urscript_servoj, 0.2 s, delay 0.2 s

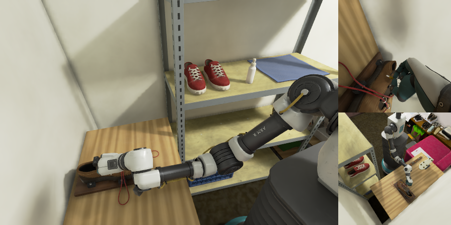R joints 29 15 73 -26 -51 0, 612 -466 122, 12 -65 -75, 98 -5 21, 0, tips 17 37 106, 19 53 108, 7 44 64, -10 41 58, -22 41 52. Torso joints 371. Base. Camera 501 34 734, -26 -74 -62, -93 37 -6
servoj([0.5031, 0.2564, 1.2673, -0.4606, -0.8898, -0.0062])
rq_move(255)
set_thumb([0.017, 0.037, 0.106])
set_index([0.019, 0.053, 0.108])
set_middle([0.007, 0.044, 0.064])
set_ring([-0.010, 0.041, 0.058])
set_little([-0.022, 0.041, 0.052])
set_torso([0.371])
set_base([0.000, 0.000, 0.0000])

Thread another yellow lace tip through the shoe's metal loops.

servoj([0.5323, 0.2155, 1.3961, -0.3146, -1.0328, -0.0863])
set_thumb([0.017, 0.041, 0.104])
set_index([0.020, 0.049, 0.106])
set_little([-0.021, 0.041, 0.053])
set_base([0.000, 0.000, 0.0003])
